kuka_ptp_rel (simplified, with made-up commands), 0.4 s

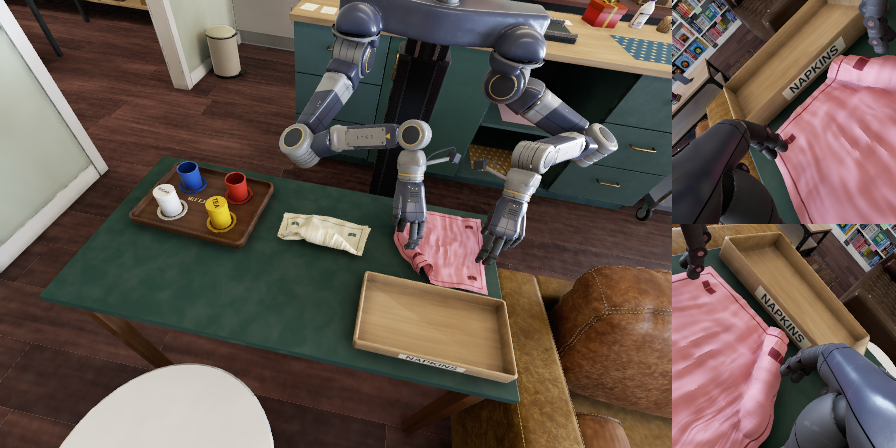R joints 15 60 -73 103 33 -94 57, 457 19 59, -6 -2 -100, 97 25 -6, 86, tips 15 -4 125, 24 97 126, 7 97 125, -10 40 66, -21 39 59. L joints 71 69 -91 119 48 -69 39, 453 221 50, 0 0 -100, -99 17 -1, 85, tips 15 4 124, 24 -97 126, 6 -97 126, -10 -40 66, -21 -39 60. Torso joints 452. Base. Camera 997 -114 670, -64 -6 -77, -18 98 8

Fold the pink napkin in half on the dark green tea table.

R: PTP_REL {A1 1.70, A2 1.37, A3 2.24, A4 -4.47, A5 8.74, A6 3.88, A7 -13.04}
R: GRIP(85.8)
L: PTP_REL {A1 0.44, A2 -1.29, A3 -2.21, A4 -1.12, A5 -1.30, A6 2.16, A7 -2.20}
L: GRIP(85.1)
